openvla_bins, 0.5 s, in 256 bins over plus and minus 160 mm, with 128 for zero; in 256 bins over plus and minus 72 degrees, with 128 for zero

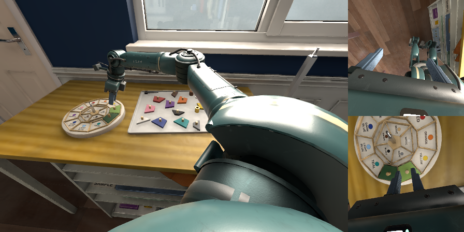R -298 -76 647, -38 71 59, -2 -64 77, 25. L -386 132 -123, 0 77 64, 61 -51 60, 110. Base. Head -52 40. Camera 446, 0 -77 -64

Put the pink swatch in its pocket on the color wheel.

128 113 115 128 128 128 58 128 128 128 128 128 128 255 128 128 128 128 128
